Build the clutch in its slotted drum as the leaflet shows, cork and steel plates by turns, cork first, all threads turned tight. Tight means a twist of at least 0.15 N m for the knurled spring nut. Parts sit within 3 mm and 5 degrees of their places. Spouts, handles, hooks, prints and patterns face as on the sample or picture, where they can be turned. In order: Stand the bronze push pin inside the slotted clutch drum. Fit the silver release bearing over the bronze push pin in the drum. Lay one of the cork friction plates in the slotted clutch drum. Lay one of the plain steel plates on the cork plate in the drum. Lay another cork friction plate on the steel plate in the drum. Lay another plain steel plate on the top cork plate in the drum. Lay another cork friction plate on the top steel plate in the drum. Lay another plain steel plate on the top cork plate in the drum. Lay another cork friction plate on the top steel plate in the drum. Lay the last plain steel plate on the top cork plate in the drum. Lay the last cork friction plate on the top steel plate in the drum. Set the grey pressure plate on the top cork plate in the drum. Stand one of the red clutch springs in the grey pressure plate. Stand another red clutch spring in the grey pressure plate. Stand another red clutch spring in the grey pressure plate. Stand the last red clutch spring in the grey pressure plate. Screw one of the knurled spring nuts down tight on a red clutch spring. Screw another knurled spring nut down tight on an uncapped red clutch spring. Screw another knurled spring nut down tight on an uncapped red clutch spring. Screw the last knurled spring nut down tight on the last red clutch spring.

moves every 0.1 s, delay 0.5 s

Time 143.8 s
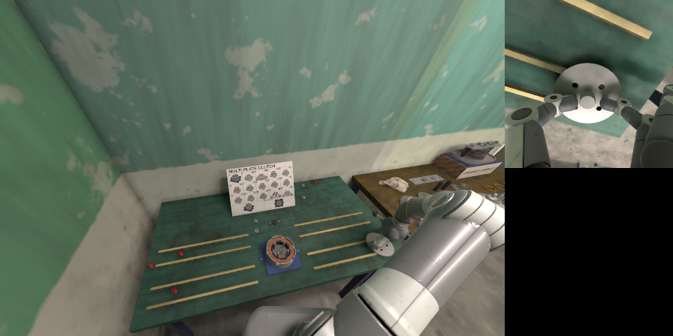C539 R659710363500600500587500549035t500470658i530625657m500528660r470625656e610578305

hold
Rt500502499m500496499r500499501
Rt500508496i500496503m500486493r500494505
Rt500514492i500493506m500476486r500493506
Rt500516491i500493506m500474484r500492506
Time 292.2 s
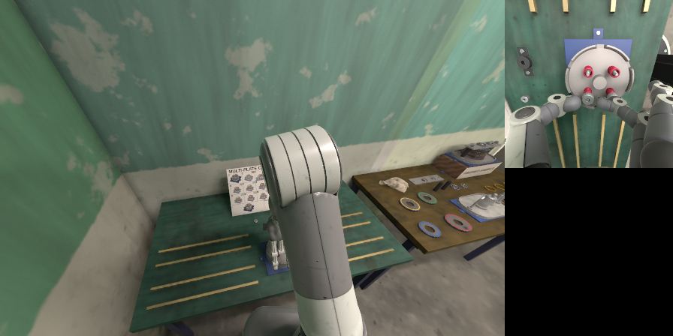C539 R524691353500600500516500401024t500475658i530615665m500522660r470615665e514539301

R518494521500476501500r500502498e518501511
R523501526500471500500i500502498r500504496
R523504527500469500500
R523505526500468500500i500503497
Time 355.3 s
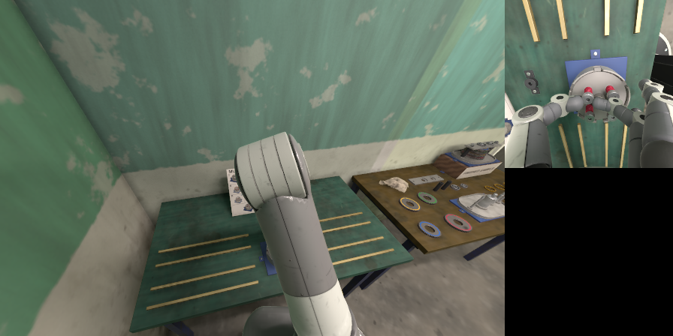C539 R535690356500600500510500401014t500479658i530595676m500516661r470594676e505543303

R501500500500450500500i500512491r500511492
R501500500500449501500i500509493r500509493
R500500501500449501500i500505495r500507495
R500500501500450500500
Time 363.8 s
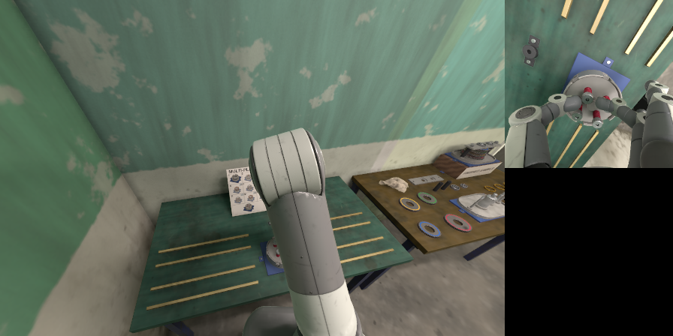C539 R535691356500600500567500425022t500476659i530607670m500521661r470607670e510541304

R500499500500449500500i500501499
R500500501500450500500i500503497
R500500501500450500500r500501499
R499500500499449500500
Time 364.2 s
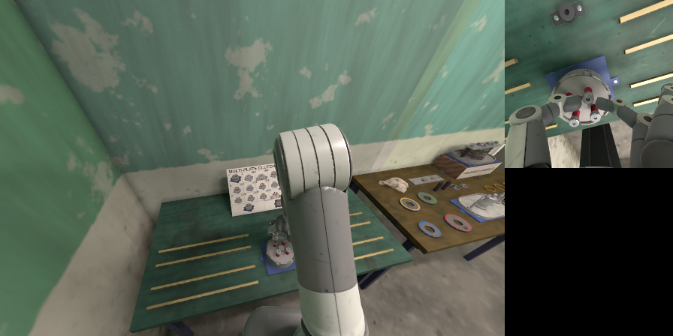C539 R535691356500600500600500494021t500476658i530624658m500521660r470623659e519539304

R499499500499449500500
R500500500500450501500
R500500500500450501500
R500500500500450500500
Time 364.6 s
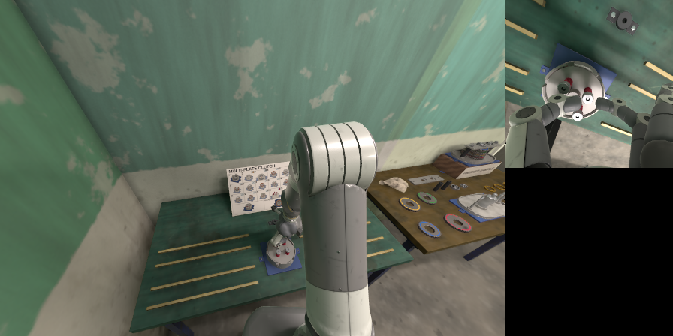C539 R535691357500600500575499566021t500476658i530622659m500521660r470623658e527538304

R499500500500449500500
R499500499500449500500
R500500499500450500500
R500500499500450500500
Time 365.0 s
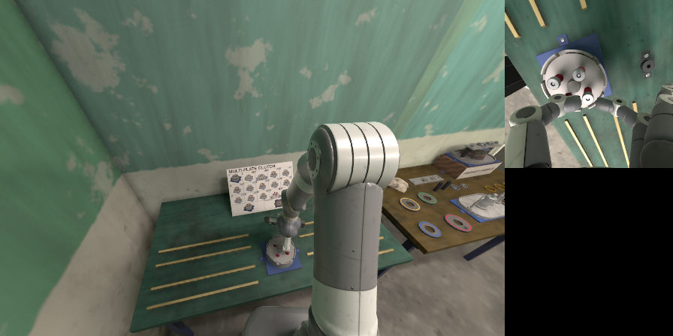C539 R535691357500600500507500600021t500476658i530622659m500521660r470623658e533537305

R500500499500450500500
R500500500500449500500
R500500500499449500500
R500500499499450500500
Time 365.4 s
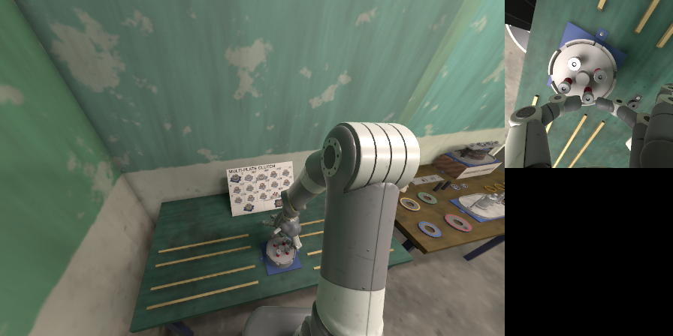C539 R535690356500600500434500575021t500476658i530622659m500521660r470623658e539537305

R500500499500450500500
R500500499500450500500
R500500500500449500500
R501500500500449501500
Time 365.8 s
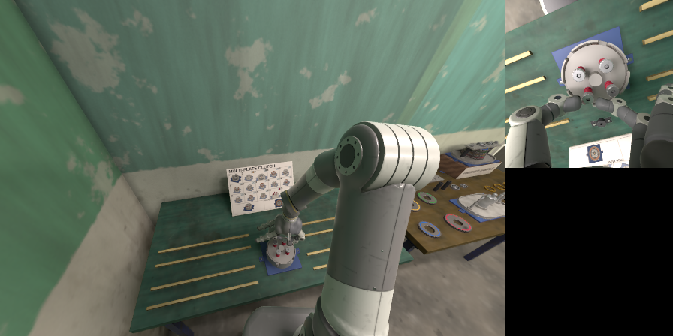C539 R535690356500600500400500497021t500476658i530622659m500521660r470623658e547538305

R501500500500449501500
R501500499500449500500
R500500500500453500500e511503500
R500500500500472500500
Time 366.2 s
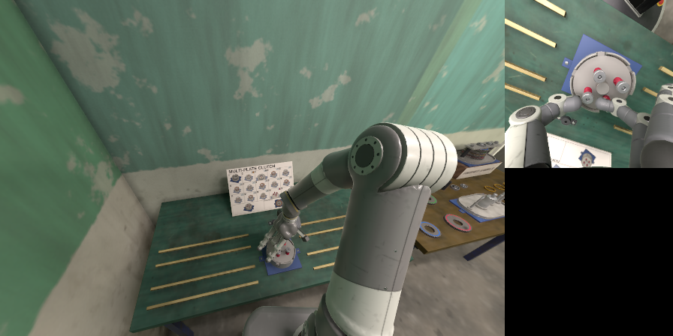C539 R535690356500600500424500435021t500476658i530622659m500521660r470623658e552539305

R500500500500491500500
hold
hold
R500502500t500504500i500502498m500496500
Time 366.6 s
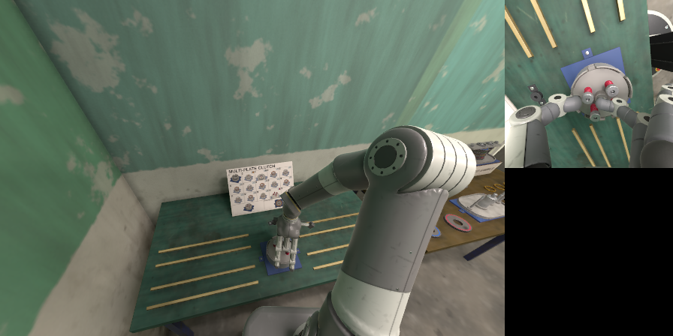C539 R535690356500600500492500400021t500476658i530622659m500521660r470623658e560540305

R500503500500501500500t500505500m500495500
R500502500500503500500
R500500500500508500500t500504500m500495500
R500500499500524500500t500498500m500495500
R500501499500542500500t500505496i500501499m500489494r500499500
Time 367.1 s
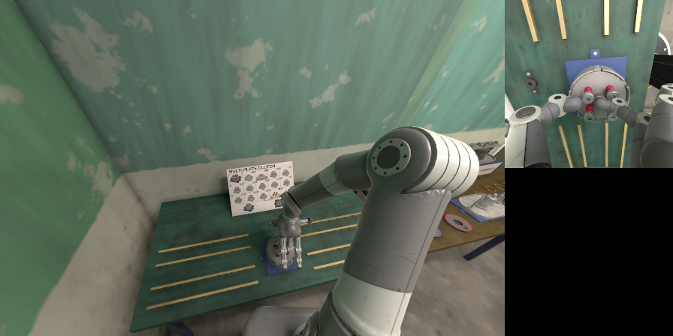C539 R535690356500600500508500400021t500476658i530622659m500521660r470623658e561541305

R500501500500550500500t500513492i500498502m500479487r500496503
R500500501500551500500t500520488i500494505m500472480r500493506
R500500501500551500500i500492506r500493505
R500500501500551500500t500521487i500492506m500470479r500495504
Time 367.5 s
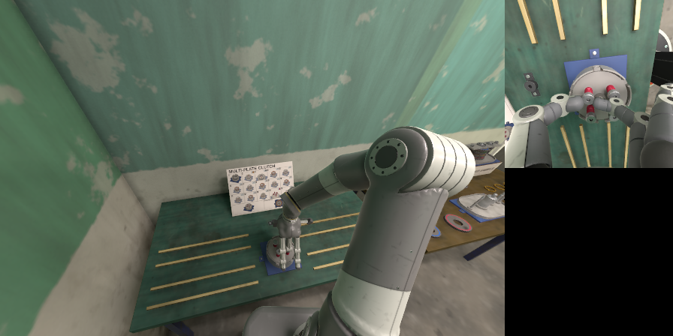C539 R535691356500600500502500400014t500480658i530621660m500517660r470623658e561541306

R500500501500551500500i500493505r500495503
R500500501500550500500i500493505r500494504
R500501500500550500500i500494504
R500501500500551500500r500494504
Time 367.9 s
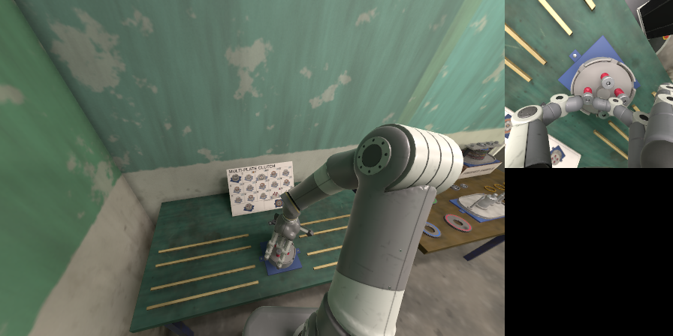C539 R535691356500600500437500422013t500479658i530619662m500515660r470616664e555539305

R501500500500551500500i500499500m500469478
R501500500500551500500i500499501
R501500500500551500500i500498501r500499500
R501500500500550500500
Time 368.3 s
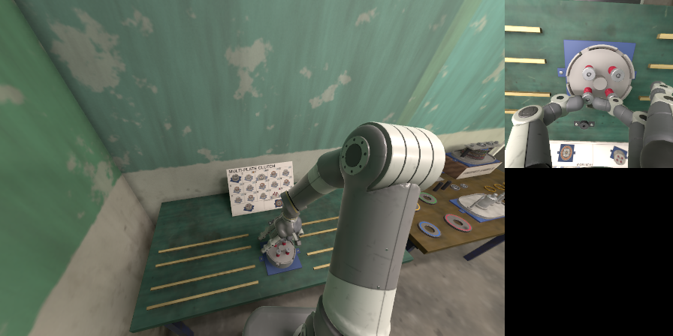C539 R535691356500600500401500489013t500480658i530610669m500516661r470609669e548538305

R501500500500550500500i500501499
R501500500500551500500r500497502
R501500500500551500500r500495502
R501500500500550500500
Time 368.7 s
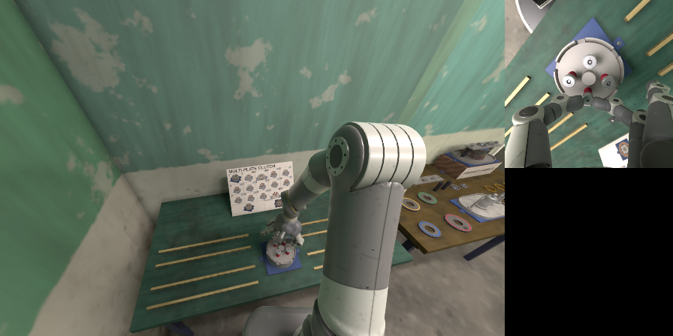C539 R535691356500600500422500562013t500480659i530606671m500516661r470604673e541538305

R501500500500550500500
R501500500500551499500r500496501
R501500499500551499500
R501500499500550500500
